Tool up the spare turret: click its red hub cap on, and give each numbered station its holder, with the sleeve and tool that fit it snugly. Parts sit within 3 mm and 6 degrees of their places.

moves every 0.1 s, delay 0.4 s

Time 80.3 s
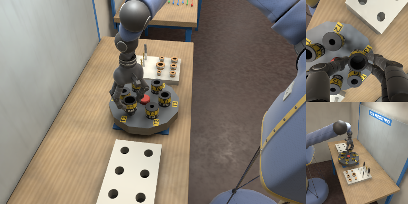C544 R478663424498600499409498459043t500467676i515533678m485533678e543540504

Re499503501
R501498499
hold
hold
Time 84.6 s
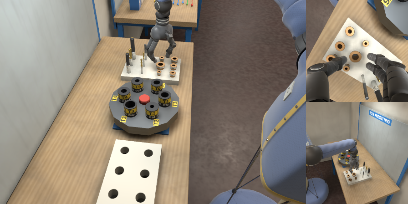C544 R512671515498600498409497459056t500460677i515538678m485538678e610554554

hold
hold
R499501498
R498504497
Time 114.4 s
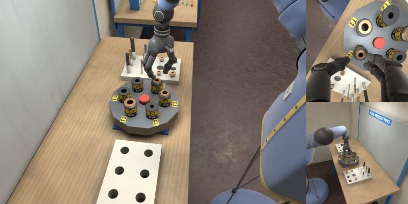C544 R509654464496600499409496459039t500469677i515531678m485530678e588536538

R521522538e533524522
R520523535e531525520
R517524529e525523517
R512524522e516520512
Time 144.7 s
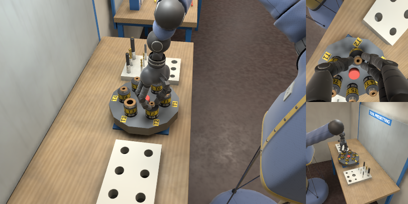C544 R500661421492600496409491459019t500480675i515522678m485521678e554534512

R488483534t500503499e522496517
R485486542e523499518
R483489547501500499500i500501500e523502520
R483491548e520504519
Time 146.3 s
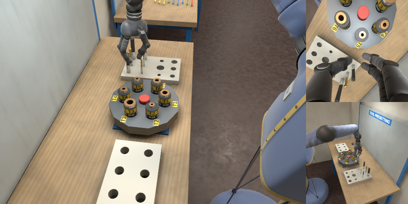C544 R478647485494600496409493459025t500475677i515523678m485523678e579535532

R494510516
R498511507
R500508501
R501503499
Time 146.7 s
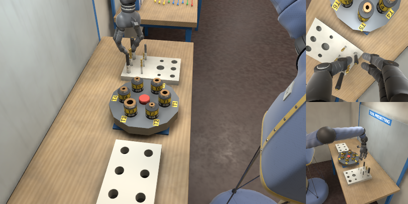C544 R472649503495600496409494459025t500475677i515523678m485523678e579537533

hold
hold
hold
R500502498
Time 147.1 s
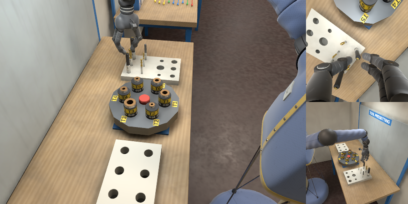C544 R470653507494600497409494459025t500475677i515523678m485523678e578540534

R500506498
R501510498
R501511498
R501512499
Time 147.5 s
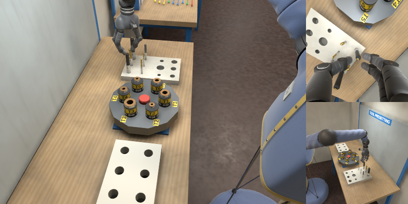C544 R470654506494600497409494459025t500475677i515523678m485523678e578540535

R501511499t500504500i500497500m500496500
R501509499t500505500i500496500m500495500
R500505498t500505500i500496500
Rt500505500i500496500m500495500
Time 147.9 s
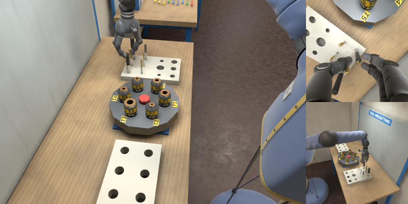C544 R470659506494600497409494459025t500475677i515523678m485523678e577543535

Rt500505500i500496500m500495500
Rt500505500i500496500m500495500
R501499499t500505500i500496500m500495500
Rt500502500i500496500m500495500e498499498
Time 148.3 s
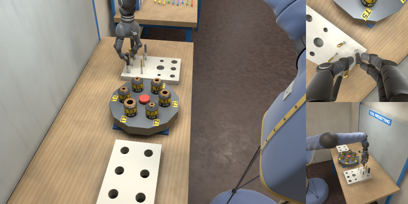C544 R470662506494600497409494459015t500481676i515519678m485518678e576545536

Rt500499500i500496500m500501500
Rt500503499i500499500m500498499
Rt500508497i500497498m500496498
Rt500510496i500496498m500494498
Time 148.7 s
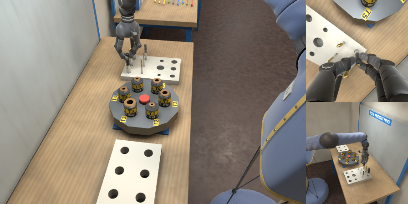C544 R470662506494600497409494459006t500486677i515515678m485513679e576544536

Rt500507497i500496498m500495498
Ri500495498m500495498
hold
hold
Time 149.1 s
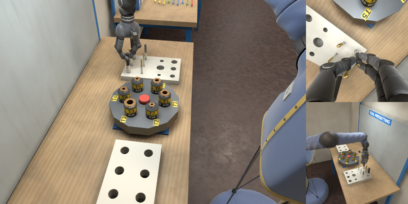C544 R470662506494600497409494459004t500487676i515515678m485512678e576544535

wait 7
R501497499
hold
hold
hold
R501487498
R502477498
R503469495
R507467489
R513468479t500508497i500495498m500494498e507485495
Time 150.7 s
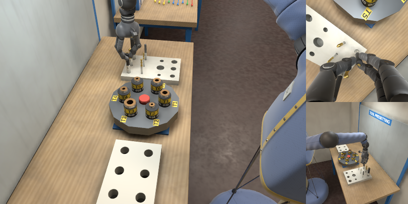C544 R470661506494600497409494459004t500487676i515514678m485512678e577543535

R519469469i500494498m500493498e510483496
R525470462t500509496m500493497e511485497
R527472459e512487498
R528475457i500493498m500493497e511488498
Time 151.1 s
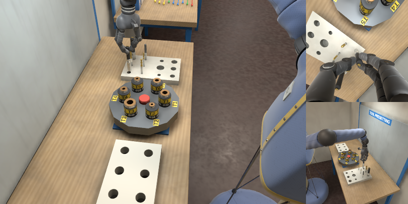C544 R473649502494600497409493459003t500487676i515514678m485512678e580537534

R528476456499500500500e510488498
R528476456e510488497
R529477456e508489496
R529478456499500500500e507489496
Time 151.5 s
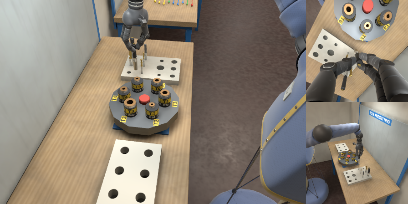C544 R484638486493600498409493459003t500488676i515514678m485512678e586530533

R529479455e506488495
R529481454e504489494
R529483454499500500500e502490493
R528487456e501491493
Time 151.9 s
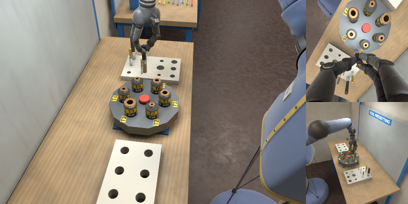C544 R495629468492600497409492459003t500488676i515514678m485512678e590524531

R526491460e499492493
R522500466e496497495
R516507473e493502498
R509512484e492507502
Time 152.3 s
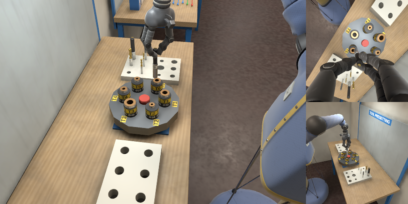C544 R507622450491600497409491459003t500488676i515514678m485512678e591518527

R504512493e494508505
R502508497e498507505
Re500505504
R501499498
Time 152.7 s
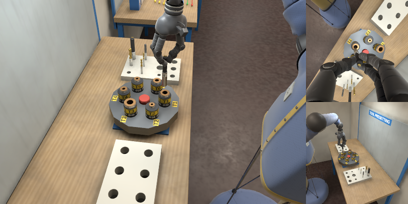C544 R514626439492600497409491459003t500488676i515514678m485512678e588517524

R501498498
hold
hold
hold
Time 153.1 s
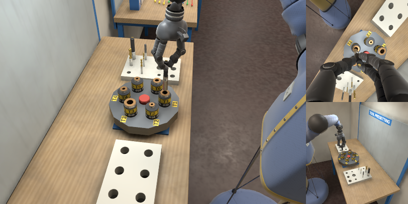C544 R514628439492600497409491459003t500488676i515514678m485512678e587518525

hold
hold
R500499498
hold
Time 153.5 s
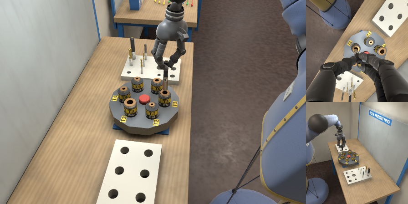C544 R515628438492600496409491459003t500488676i515514678m485512678e587518525

hold
hold
R501500497
R501503495
hold
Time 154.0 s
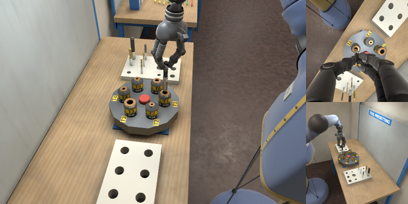C544 R514628438492600496409491459003t500488676i515514678m485512678e587519525

R501500497
hold
hold
hold
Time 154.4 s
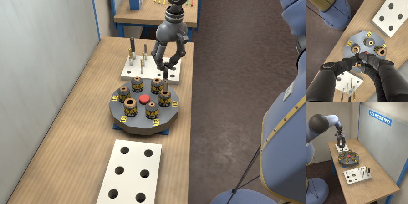C544 R514629437492600496409492459003t500488676i515514678m485512678e585519524

R500499499
R499501499
R500502499
R501502498
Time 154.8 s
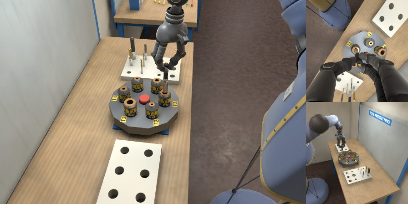C544 R515629437492600496409491459003t500488676i515514678m485512678e585519524

R501502498
R501502498
R501501499
hold
